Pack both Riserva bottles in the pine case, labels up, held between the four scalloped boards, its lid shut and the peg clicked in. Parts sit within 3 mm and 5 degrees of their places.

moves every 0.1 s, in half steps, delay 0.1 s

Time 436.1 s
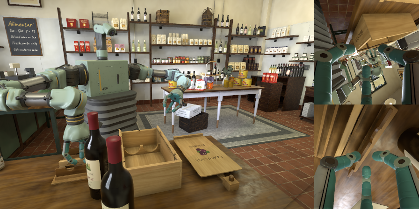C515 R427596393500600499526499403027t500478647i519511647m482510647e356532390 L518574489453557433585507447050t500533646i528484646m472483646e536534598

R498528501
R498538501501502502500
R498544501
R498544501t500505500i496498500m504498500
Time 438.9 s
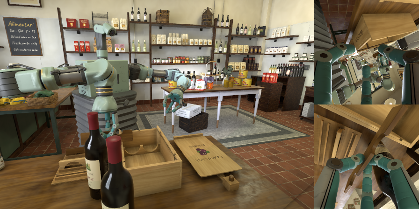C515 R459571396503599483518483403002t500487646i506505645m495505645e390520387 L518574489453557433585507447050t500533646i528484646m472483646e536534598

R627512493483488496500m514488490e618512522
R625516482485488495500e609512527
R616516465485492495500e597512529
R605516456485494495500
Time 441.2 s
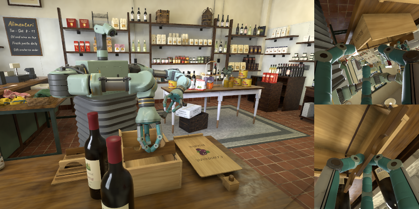C515 R495580385508595469524468409002t500487647i506505645m495504646e420522396 L518574489453557433585507447050t500533646i528484646m472483646e536534598

R495504504
R495502504507500502500t500515492m516489488
R497500500518500505500
R499498493531500508500
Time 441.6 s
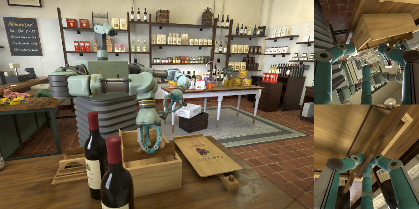C515 R495581385506596473525472407002t500487647i506505645m495505646e420523396 L518574489453557433585507447050t500533646i528484646m472483646e536534598

R501498486538500510500
R501500483540500510500
R501506486533500508500
R501508489527500506500
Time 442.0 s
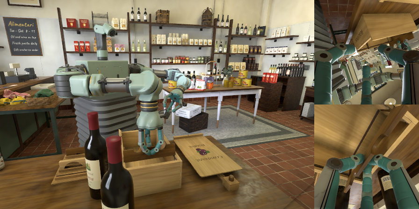C515 R495582383500600496525496403002t500487647i506505645m495504646e425523398 L518574489453557433585507447050t500533646i528484646m472483646e536534598

R498506494515500502500
hold
hold
hold
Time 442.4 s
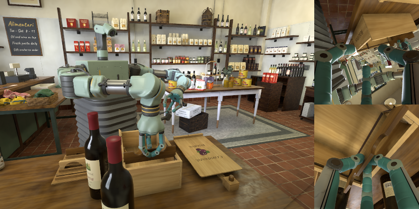C515 R495583383499600503526503403002t500487647i506505645m495504646e427524400 L518574489453557433585507447050t500533646i528484646m472483646e536534598

hold
R497506500
R498514501
R498532501
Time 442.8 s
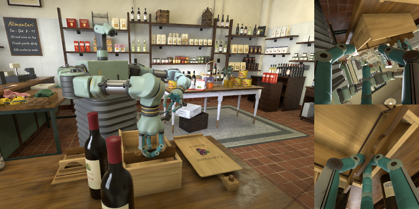C515 R495584383499600502525503403002t500487647i506505645m495504646e427524400 L518574489453557433585507447050t500533646i528484646m472483646e536534598

R497546500500500500500
R496560501
R496570501
R496572501
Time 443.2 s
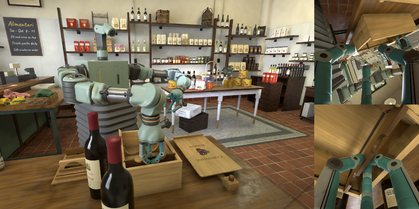C515 R495594383499600503525503403002t500487647i506505645m495504646e428530400 L518574489453557433585507447050t500533646i528484646m472483646e536534598

R496570501
R497558500
R497544500
R496528501
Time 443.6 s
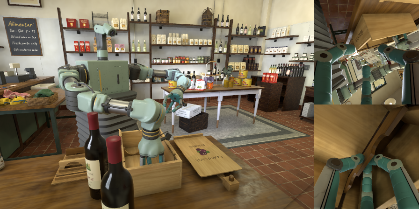C515 R495605383499600503525503403002t500487647i506505645m495504646e429537402 L518574489453557433585507447050t500533646i528484646m472483646e536534598

R496514501
hold
hold
hold
R497498503497500500500t500508496i492495495m508494494
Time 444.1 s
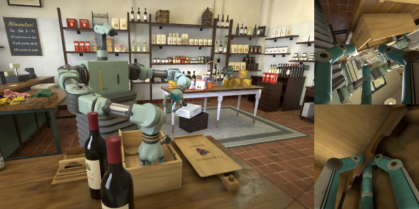C515 R495607383499600502525503403002t500487647i506505645m495504646e429538402 L518574489453557433585507447050t500533646i528484646m472483646e536534598

R497496503493500498500t500499500i499500500m501500500
R497492503486500496500t500499500i501501500m499501500
R496486501482500495500t500498500i502501500m498501500e486504491
R496478501t500497499i503501499m497501499
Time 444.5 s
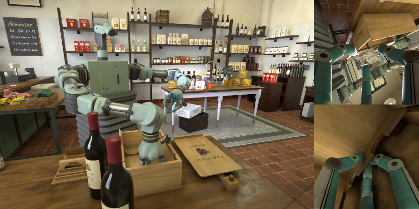C515 R496606383501600496526496403007t500484647i508506645m493506646e426538400 L518574489453557433585507447050t500533646i528484646m472483646e536534598

R496466501492500497500t500497500i503501500m497501500
R496442501496500498500t500498500
R497418500496502498500t500501500i504502501m495503501
R496396495497504497500t500501500m495502501
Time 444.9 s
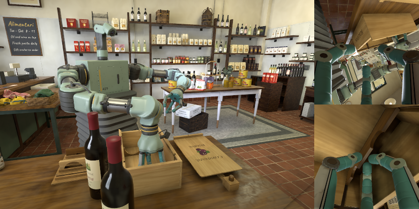C515 R495598382502600491525491404013t500482647i511507645m490507646e424533399 L518574489453557433585507447050t500533646i528484646m472483646e536534598

R494386487498508494500t500498500i506503501m493503500
R491384471501516489500t500489500i512506501m487506500
R486388457504524483500t500481500i518510501m482510500
R475394447509528476500t500482500i517509501m483509501
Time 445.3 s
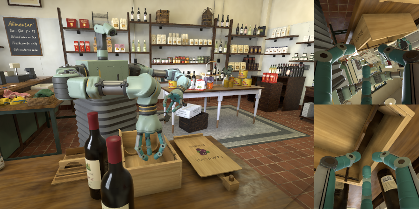C515 R494576377508599491514490401046t500468647i526515647m474515647e421522396 L518574489453557433585507447050t500533646i528484646m472483646e536534598

R465396445510526472500t500489500i511506500m489506500
R452394451508518469500e424476471
R442392463506508468500e413484470
R431394475508498467500
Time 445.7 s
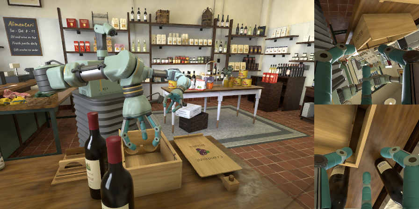C515 R488560370523597494503493400062t500461647i533519647m466519647e407517391 L518574489453557433585507447050t500533646i528484646m472483646e536534598

R422396483508490467500
R416400491508486467500
R410406497508482467500
R402414500509480468500
